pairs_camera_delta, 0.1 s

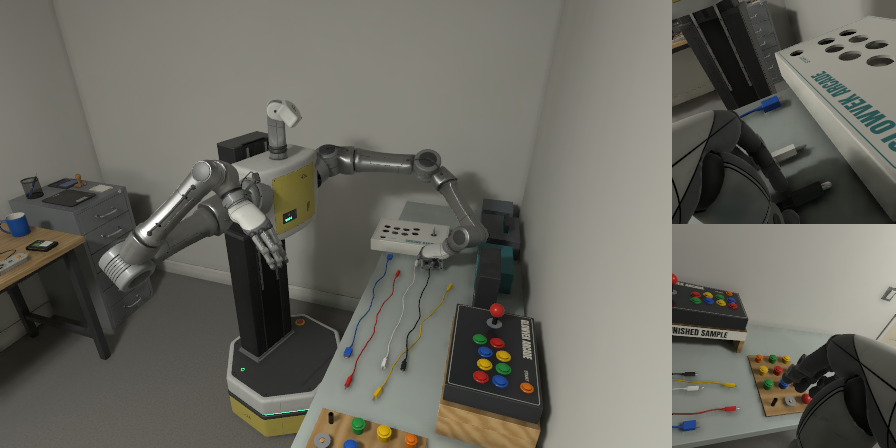R -169 72 1093, 26 84 48, 55 28 -79, 104, tips 9 -10 133, 25 112 135, 7 113 135, -11 113 131. L 362 164 1607, 10 71 69, 95 14 -28, 9, tips 17 -33 122, 18 -68 123, 7 -47 80, -11 -43 72. Base. Camera 904, -1 -88 -47

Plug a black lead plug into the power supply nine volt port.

R: position x=+0 y=+0 z=+0 rotation rx=-0.1 ry=+0.0 rz=+0.0 thumb thumb_x=+0 thumb_y=+0 thumb_z=+0 | L: position x=-1 y=+5 z=+3 rotation rx=-0.1 ry=+0.0 rz=+0.0 grip=-1 thumb thumb_x=+0 thumb_y=+0 thumb_z=+0 index index_x=+0 index_y=+0 index_z=+0 middle middle_x=+0 middle_y=+0 middle_z=-1 ring ring_x=+0 ring_y=+0 ring_z=+0 | base forward=+0 left=+0 turn_left=+0.0
